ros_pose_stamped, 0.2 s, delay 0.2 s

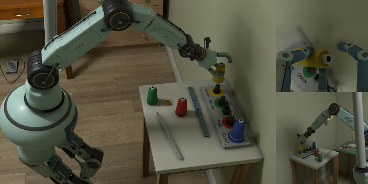R 669 331 173, 68 36 -64, 66 -69 31, 51, tips 0 -28 147, 39 22 147, -23 16 147. Base. Camera 537 -908 1198, -14 69 -71, 98 21 0
pose: {position: {x: 0.6692, y: 0.3312, z: 0.1729}, orientation: {x: -0.816, y: -0.395, z: -0.422, w: 0.014}}
gripper: {position: 0.0513}
thumb: {thumb_x: 0.0000, thumb_y: -0.0282, thumb_z: 0.1471}
index: {index_x: 0.0387, index_y: 0.0223, index_z: 0.1468}
middle: {middle_x: -0.0233, middle_y: 0.0157, middle_z: 0.1474}
base: {forward: 0.0000, left: 0.0000, turn_left: 0.000}

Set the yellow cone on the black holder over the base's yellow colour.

pose: {position: {x: 0.6745, y: 0.3319, z: 0.1729}, orientation: {x: -0.817, y: -0.392, z: -0.422, w: 0.015}}
gripper: {position: 0.0365}
thumb: {thumb_x: 0.0000, thumb_y: -0.0173, thumb_z: 0.1434}
index: {index_x: 0.0385, index_y: 0.0223, index_z: 0.1468}
middle: {middle_x: -0.0129, middle_y: 0.0005, middle_z: 0.1414}
base: {forward: -0.0001, left: 0.0000, turn_left: 0.000}
